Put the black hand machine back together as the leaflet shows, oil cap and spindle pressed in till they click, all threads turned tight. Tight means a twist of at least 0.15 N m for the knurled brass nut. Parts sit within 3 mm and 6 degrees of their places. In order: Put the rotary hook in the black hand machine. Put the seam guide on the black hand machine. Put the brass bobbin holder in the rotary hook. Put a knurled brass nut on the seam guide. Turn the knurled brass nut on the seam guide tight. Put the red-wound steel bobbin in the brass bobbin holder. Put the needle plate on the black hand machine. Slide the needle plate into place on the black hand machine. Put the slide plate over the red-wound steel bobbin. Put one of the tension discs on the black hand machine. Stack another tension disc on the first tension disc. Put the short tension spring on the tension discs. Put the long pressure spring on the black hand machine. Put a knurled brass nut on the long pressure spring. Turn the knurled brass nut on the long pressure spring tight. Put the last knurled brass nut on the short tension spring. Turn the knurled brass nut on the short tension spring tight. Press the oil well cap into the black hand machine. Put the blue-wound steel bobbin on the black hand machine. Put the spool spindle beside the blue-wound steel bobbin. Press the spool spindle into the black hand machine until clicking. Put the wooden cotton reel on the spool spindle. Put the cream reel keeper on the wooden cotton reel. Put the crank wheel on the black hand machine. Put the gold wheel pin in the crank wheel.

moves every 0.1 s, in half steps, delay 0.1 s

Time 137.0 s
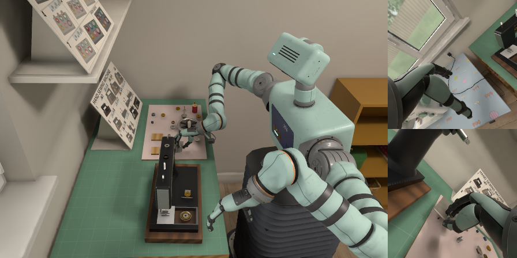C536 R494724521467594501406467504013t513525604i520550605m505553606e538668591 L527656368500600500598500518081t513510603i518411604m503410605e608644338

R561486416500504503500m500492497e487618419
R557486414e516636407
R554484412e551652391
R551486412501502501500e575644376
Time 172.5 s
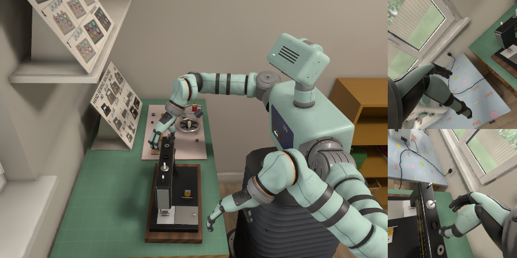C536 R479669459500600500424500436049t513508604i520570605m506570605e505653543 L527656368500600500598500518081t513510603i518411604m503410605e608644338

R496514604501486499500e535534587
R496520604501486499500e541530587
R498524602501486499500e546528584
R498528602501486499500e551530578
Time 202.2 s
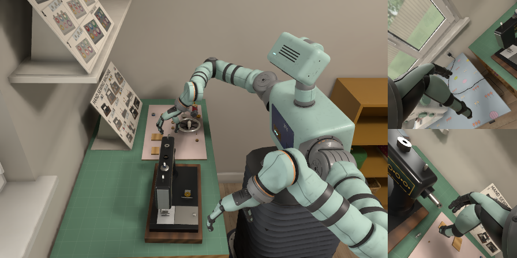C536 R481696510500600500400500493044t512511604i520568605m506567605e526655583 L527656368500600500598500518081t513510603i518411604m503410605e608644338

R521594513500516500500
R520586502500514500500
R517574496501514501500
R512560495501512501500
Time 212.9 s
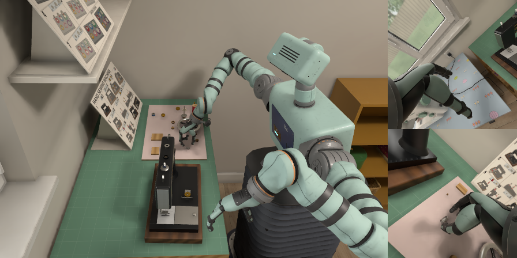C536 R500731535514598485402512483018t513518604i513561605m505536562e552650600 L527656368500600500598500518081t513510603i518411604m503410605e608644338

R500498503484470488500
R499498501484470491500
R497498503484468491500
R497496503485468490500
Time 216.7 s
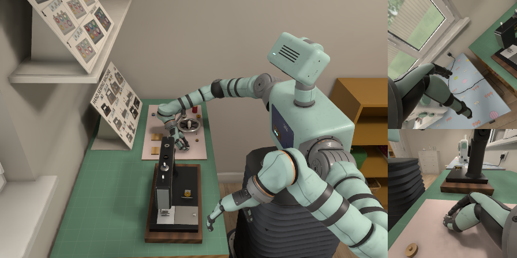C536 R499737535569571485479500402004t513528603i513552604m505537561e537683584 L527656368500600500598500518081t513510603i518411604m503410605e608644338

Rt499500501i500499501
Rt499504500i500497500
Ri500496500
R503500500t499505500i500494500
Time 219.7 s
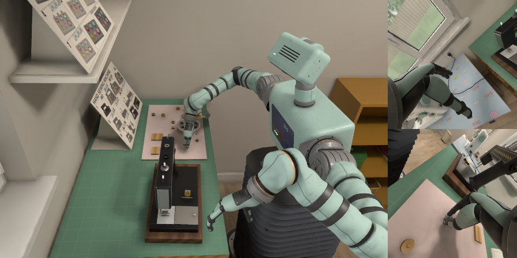C536 R500734535489599503479500402001t513529605i513549606m505537557e563673601 L527656368500600500598500518081t513510603i518411604m503410605e608644338

R508498499508500536500
R507498498507500538500
R507500498506500535500
R506500500508500534500
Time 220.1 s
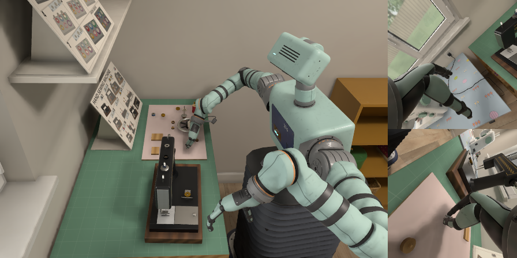C536 R500734535462592508479500402001t513529605i513549606m505537557e572676602 L527656368500600500598500518081t513510603i518411604m503410605e608644338

R506500500508500531500
R506500500506500527500
R504500501504500522500
R504502501504500520500
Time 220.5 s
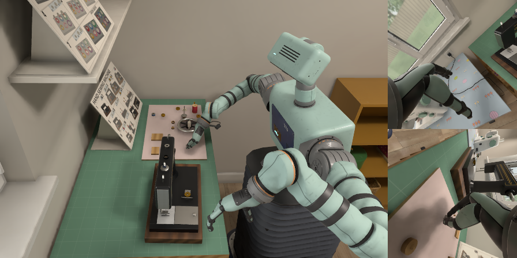C536 R500734535443581512479500402001t513529605i514549606m505537557e582684600 L527656368500600500598500518081t513510603i518411604m503410605e608644338

R503504500504502517500
R503506500502502513500
R503504500502500510500
R503504500502500507500
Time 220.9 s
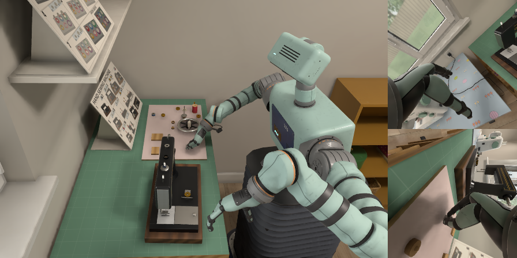C536 R500735535433573514479500402001t513529605i513549606m505537557e589690597 L527656368500600500598500518081t513510603i518411604m503410605e608644338

hold
hold
R501498501
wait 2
Rt501505499i500496499m500500501
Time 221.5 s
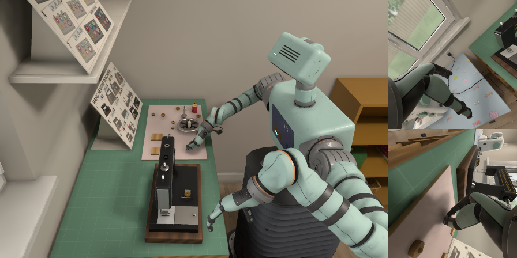C536 R501736535431571515479500402001t513529605i513549606m505537557e591692596 L527656368500600500598500518081t513510603i518411604m503410605e608644338

R501500501
hold
hold
hold
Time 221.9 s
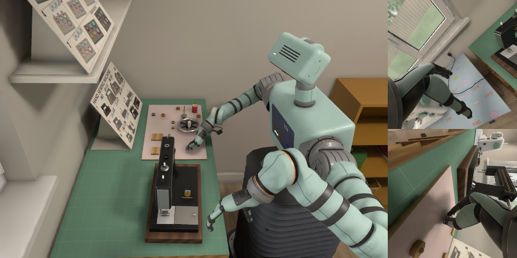C536 R501736535431571515479500402001t514530605i513549606m505537557e591692596 L527656368500600500598500518081t513510603i518411604m503410605e608644338

Rt500502499i500497499
Rt500499500i500499500
Ri500501500
Rt500499500i500502500
Rt500498500i499503500
Rt500497500i499503500
Rt500492500i500508500m500500502
R501496499t500489499i500511499m500499503
R504488498
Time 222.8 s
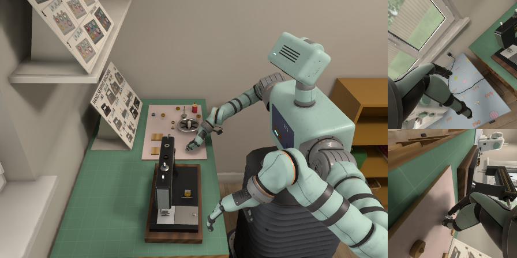C536 R501736535431571515479500402008t513525605i513554606m505537558e591692596 L527656368500600500598500518081t513510603i518411604m503410605e608644338

R508482499t500494500m500500502
R508478499i500502500m500501502
R508478499
R508478499m500500501
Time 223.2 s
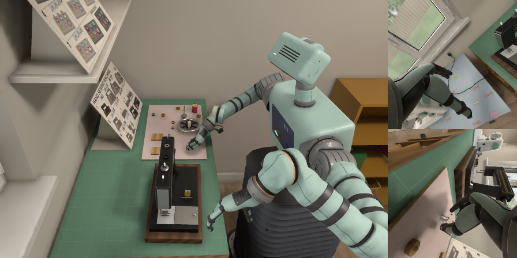C536 R502733535431571515479500402021t513516604i513563605m505536561e591691597 L527656368500600500598500518081t513510603i518411604m503410605e608644338

R506480500499502499500
R503482500494510492500
R499486501489516485500
R497488500488520481500e490518491
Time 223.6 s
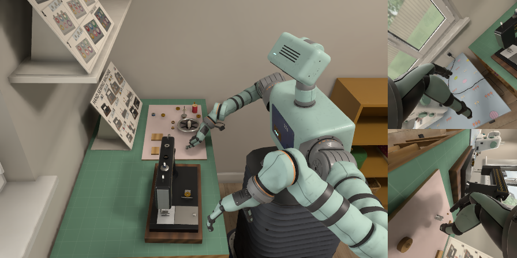C536 R503729534434573516476499403022t513516605i513563605m505537562e591690597 L527656368500600500598500518081t513510603i518411604m503410605e608644338

R496488502486522480500
R495488503485524478500
R495488503486524477500
R495488503486524477500
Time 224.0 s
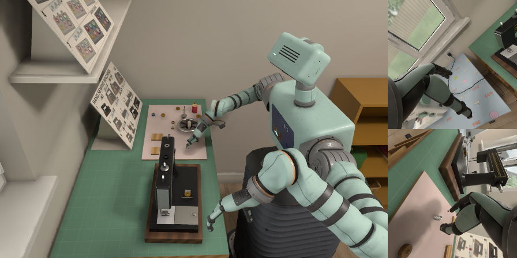C536 R502728535449584517459494409022t513516605i513563605m505537562e589693596 L527656368500600500598500518081t513510603i518411604m503410605e608644338

R496488502485524478500
R496488502485524478500
R493488502486524477500
R495490503486524477500
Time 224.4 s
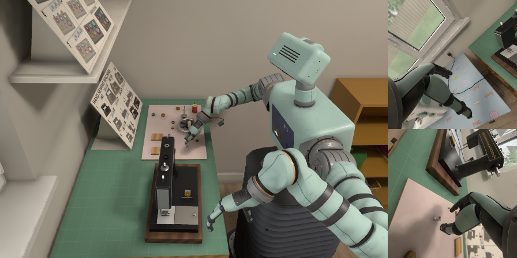C536 R501726535467593514442492419022t513516605i513563605m505537562e583693595 L527656368500600500598500518081t513510603i518411604m503410605e608644338

R495490503485524478500
R493488505486522480500
R495490503486522480500e476496500
R497492503488520481500e480498498
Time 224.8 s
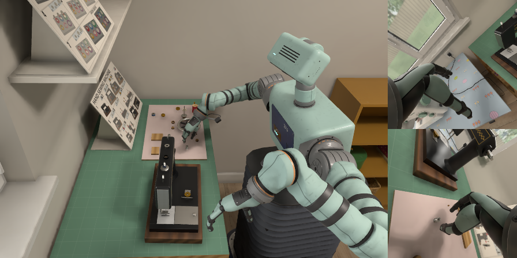C536 R500724535486599508428495431022t513516605i513563605m505537562e577692596 L527656368500600500598500518081t513510603i518411604m503410605e608644338

R497492503491516484500
R497492503494512489500
R499496501495508493500
R501496501
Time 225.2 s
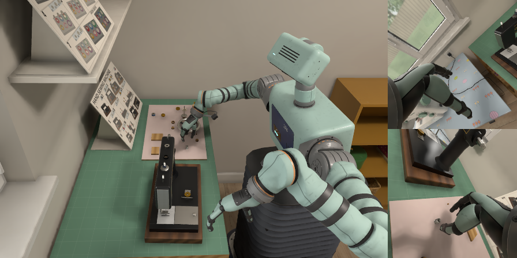C536 R500723536498600501419500441022t513516605i513563605m505537562e574691596 L527656368500600500598500518081t513510603i518411604m503410605e608644338

hold
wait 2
Ri500501500m500500501
Rt500494501i501508501m499501510
Rt500485501i503514501m499509527
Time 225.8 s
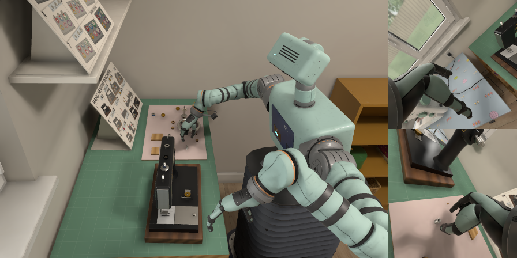C536 R500723536500600500418500443022t513516605i513563605m505536562e574690596 L527656368500600500598500518081t513510603i518411604m503410605e608644338

Rt500478499i504521499m499533539
Rt500479498i505516499m500550533
Ri502512498m501545516
Ri503506499m501524503
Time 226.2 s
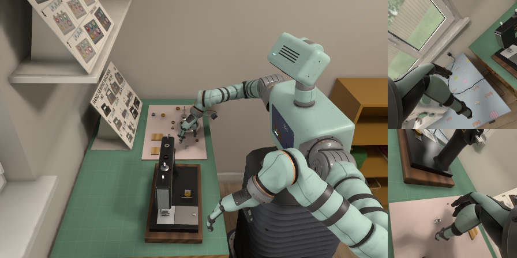C536 R500723536500600500418500443064t513496605i517583606m504563602e574690596 L527656368500600500598500518081t513510603i518411604m503410605e608644338

Rm501510499
hold
hold
hold
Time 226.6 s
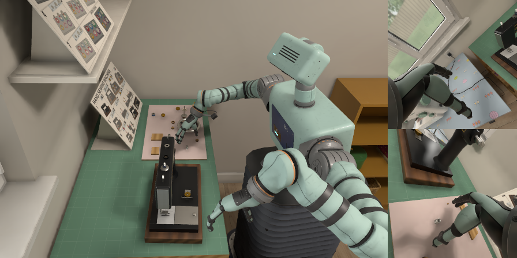C536 R500723536500600500418500443081t513490603i520589604m505590605e574690596 L527656368500600500598500518081t513510603i518411604m503410605e608644338

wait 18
R501508499t500504501i500497501m500499500
R500520497t500511501i500491501m500493500
R500524497t500516501i500486501m500488500
R501522499t500514500i500488500m500488500
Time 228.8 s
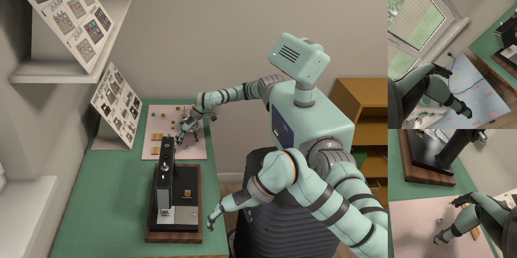C536 R499726535500600500418500443076t513496604i519583606m505586605e574692595 L527656368500600500598500518081t513510603i518411604m503410605e608644338

R500522500t500512500i501490500m500488500
R500522500t500513500i501489500m500488500
R501518501t500514500i500488500m500488500
R503514500t500513500i500488500m500488500
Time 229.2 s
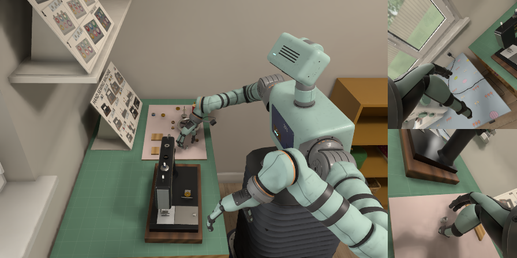C536 R499732535500600500418500443044t513512605i520568606m505570605e575695594 L527656368500600500598500518081t513510603i518411604m503410605e608644338

R503510500t500510500i500488500m500488500
R501506501t500509500i500487500m500488500
R501502501t500509500i500489500m500488500
Rt500503500m500495500
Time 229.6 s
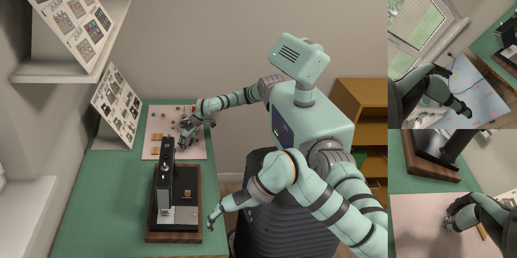C536 R499734535500600500418500443017t513525605i520554606m505556605e576696593 L527656368500600500598500518081t513510603i518411604m503410605e608644338

Rt500504500m500495500
Rt500502499i499497499m500498499
Rt500507498i499496499m500496499
Rt500501500i500499500m500499500
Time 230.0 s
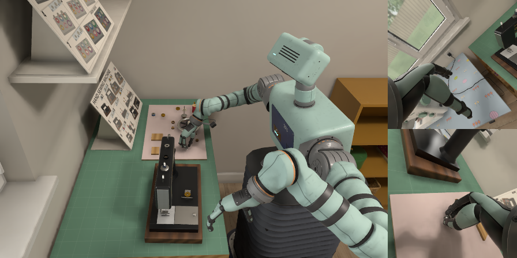C536 R499734535500600500418500443007t513529604i520548605m505550605e576696593 L527656368500600500598500518081t513510603i518411604m503410605e608644338

R501496501t500504499i500498499m500498499
R501486501t501508497i499496498m500496498
R501474499t501508497e493494502
R502466494i499497499
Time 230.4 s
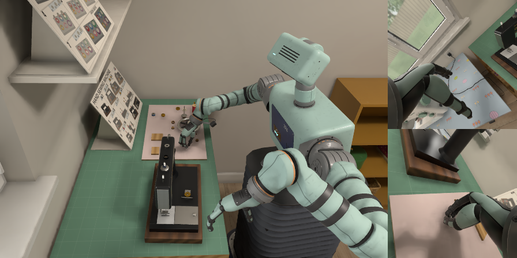C536 R499733535500600500418500443004t513531604i520546605m505550605e576696593 L527656368500600500598500518081t513510603i518411604m503410605e608644338

R505460488t500507498i500497499m500496498
R511446472499498499500t500508498i500496499m499495498
R513434455
R513428440500496500500i499496499
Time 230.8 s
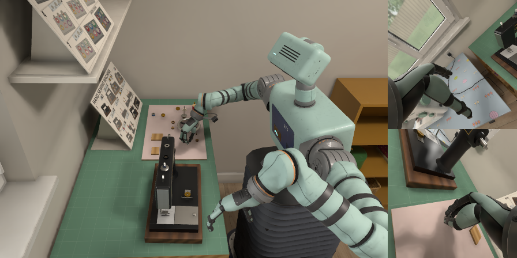C536 R501723530500600500419500442004t513531604i520546605m505549605e572692595 L527656368500600500598500518081t513510603i518411604m503410605e608644338

R515426428500494500500e421478489
R514426424499494499500t500506498i499497499m500496499e411478480
R511428421499492499500t500505498i499498499m501497499
R508432419500492500500t500504498
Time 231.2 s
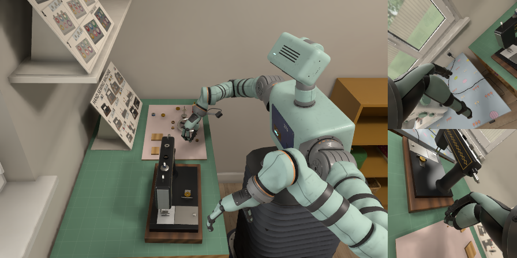C536 R503707515500600500421500439003t513532604i520545605m505549605e556687593 L527656368500600500598500518081t513510603i518411604m503410605e608644338

R505436413497494500500t500503499i499499500
R500438412497494500500i500499500m500498499e396474427
R497438409499494499500t500505499i500498500m500496499e400470417
R493442408e408464411
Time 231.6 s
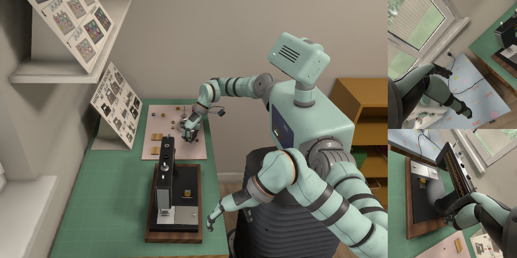C536 R503694496500600500424500435004t513531604i520546605m505549605e533679581 L527656368500600500598500518081t513510603i518411604m503410605e608644338

R489444410m500497499e421462408
R486448410t500503499i499499499e432462405
R483450408499502501500t500502499m500498499e443462401
R477454408497506500500t500501500i499500500m500499499e454464401
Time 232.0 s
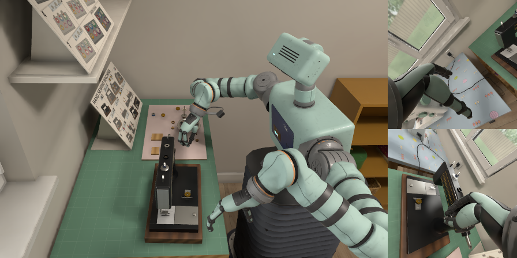C536 R500683476500600501424501435004t513531604i520546605m506549605e514670561 L527656368500600500598500518081t513510603i518411604m503410605e608644338

R475456408497506500500t500501500e466466403
R472460408499506501500t500503499m500498499e476470404
R469462408499506501500e484474403
R466466411497506500500t500502499e492480407
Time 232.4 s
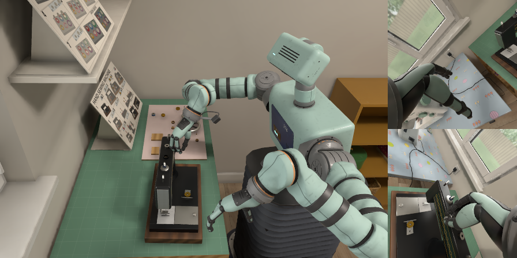C536 R493674455500600501421501439005t513530604i519546605m506550605e506661540 L527656368500600500598500518081t513510603i518411604m503410605e608644338

R465470416496506502500e499482414
R467476425e505486422
R471482437497504503500t500503499i500499499e509492433
R476490449t500504499m500497499
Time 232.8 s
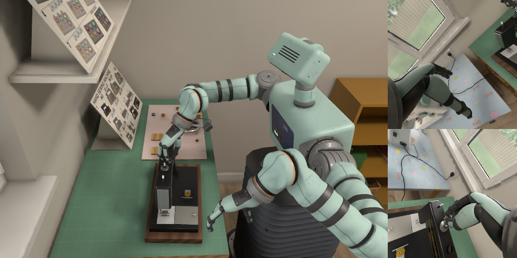C536 R486668437501600501419501442005t513530604i519546605m506550605e505655520 L527656368500600500598500518081t513510603i518411604m503410605e608644338

R481494461i500499499
R486500474497500500500t500506499i500498500m500496499
R491504486i500498499
R498502496
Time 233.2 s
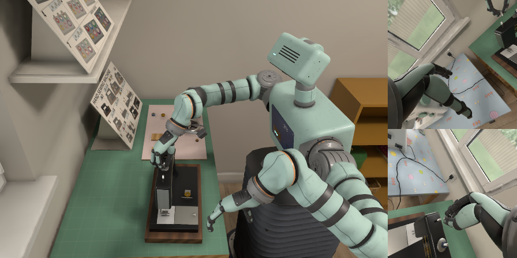C536 R482668429501600500418501443004t513531604i520546605m506549605e506654511 L527656368500600500598500518081t513510603i518411604m503410605e608644338

Rt500502499i499499500m500498499
hold
R500498503t500501499
Rt500501500i500500499
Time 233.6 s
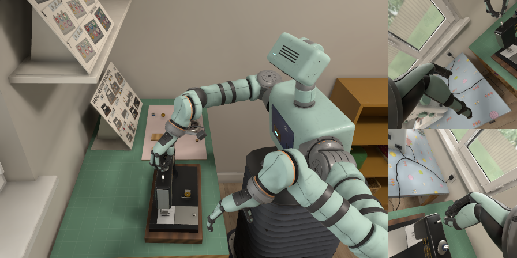C536 R481668428500600500418500443005t513530604i520546605m506549605e507654510 L527656368500600500598500518081t513510603i518411604m503410605e608644338

Rt500501500m500499499
Rt500502500
Rt501504499m500498499
hold
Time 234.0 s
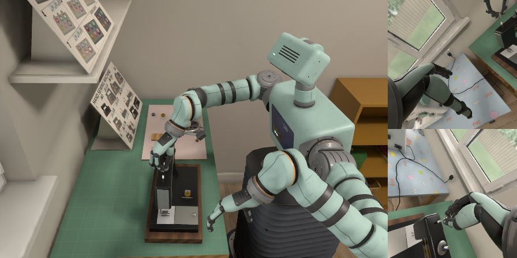C536 R481668428500600499418500443005t513530604i520546604m506550605e507654510 L527656368500600500598500518081t513510603i518411604m503410605e608644338

Ri500499500
Rt500503499m499497499
hold
hold
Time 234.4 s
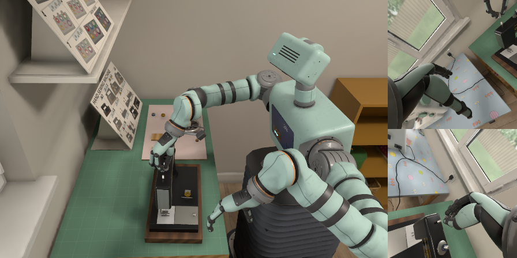C536 R481668428500600499418500443005t514531604i520547605m505549605e507654510 L527656368500600500598500518081t513510603i518411604m503410605e608644338

Rm500498499
hold
R503496505
hold
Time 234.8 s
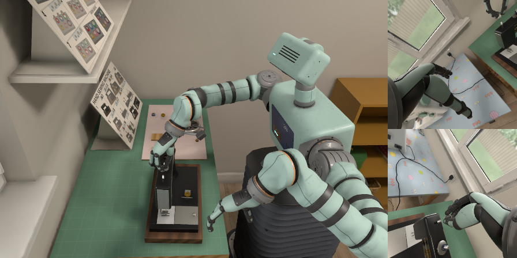C536 R481668428500600499418500443004t514531604i520546605m505549605e507654510 L527656368500600500598500518081t513510603i518411604m503410605e608644338

hold
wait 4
R503508500
R503518500
R501516501
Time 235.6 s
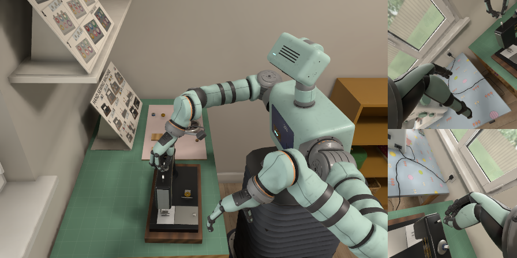C536 R481669428500600499418500443004t514531604i520546605m505549605e507655510 L527656368500600500598500518081t513510603i518411604m503410605e608644338

R503510503
hold
hold
hold
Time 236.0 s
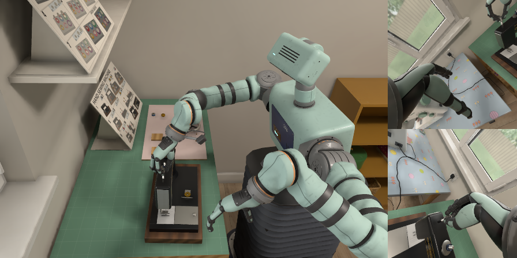C536 R481672428500600500418500443004t514531604i520546605m505549605e507657511 L527656368500600500598500518081t513510603i518411604m503410605e608644338

R500498503
R500500503t499503499
R501502501
R503504503
hold
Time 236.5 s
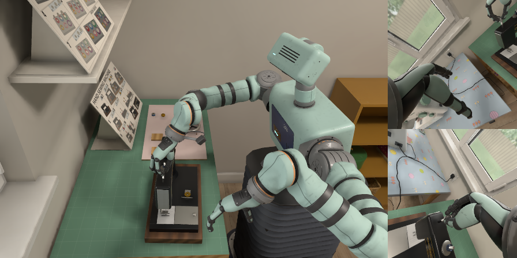C536 R481673428500600499418500443004t513531604i520546605m505549605e507657511 L527656368500600500598500518081t513510603i518411604m503410605e608644338

hold
hold
R501504501
R501510501
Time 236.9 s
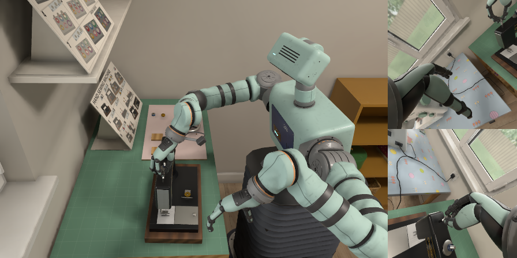C536 R481674428500600499418500443004t513531604i520546605m505549605e507658511 L527656368500600500598500518081t513510603i518411604m503410605e608644338

R502516504
R502518504
R503516503
R501512501
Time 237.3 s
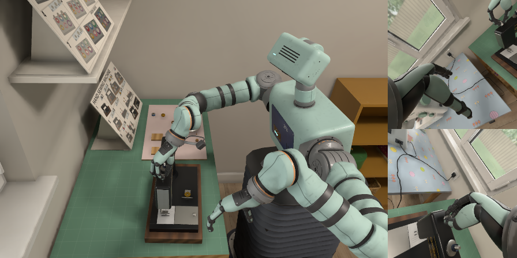C536 R481678428500600499418500443005t513531604i520546605m505549605e507660512 L527656368500600500598500518081t513510603i518411604m503410605e608644338

R501508501
R503504503
R503502503
Rt499504499i499498500
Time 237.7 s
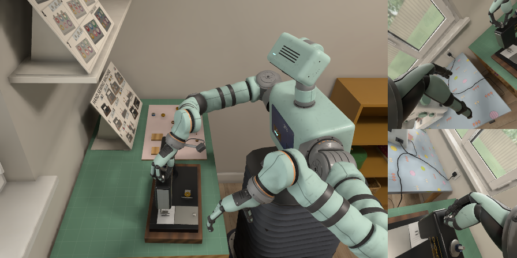C536 R481680428500600500418500443005t513531604i520546605m505549605e507662512 L527656368500600500598500518081t513510603i518411604m503410605e608644338

hold
hold
Rt500502500i500499500m500499500
Rt501500500i501500500m500499500
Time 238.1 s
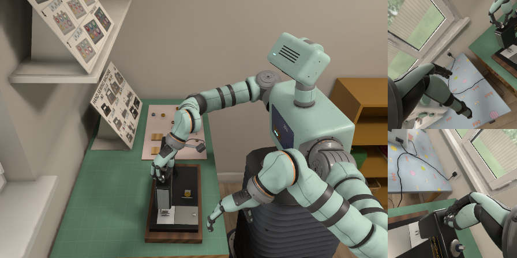C536 R481680428500600499418500443004t512531604i520546605m505549605e507662512 L527656368500600500598500518081t513510603i518411604m503410605e608644338

Rt501499500i500501500m500501500
R500494503t500498500i500503500m500502500
R500482503t500498500i500503500m500503500
R503468503t500497500i500504500m500503500
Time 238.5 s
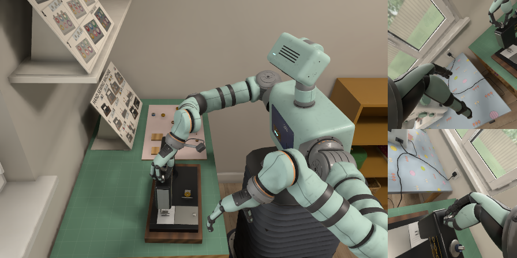C536 R481680428500600499418500443008t513529605i520547605m505551605e507662512 L527656368500600500598500518081t513510603i518411604m503410605e608644338

R505460507t500492500i500510500m500508500
R505460515t500486500i500515500m500513500
R510466541500502500500t500482500i500517500m500517500
R515474567t500485500i500515500m500514500
